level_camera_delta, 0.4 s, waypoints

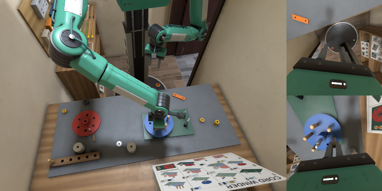R 70 734 312, 0 100 0, -1 0 -100, 10. L 68 670 669, 0 100 0, -94 0 34, 44. Base. Camera 851, 0 83 56, 100 0 0

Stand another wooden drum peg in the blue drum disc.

R500511500500500500490 L500500500 B500500500
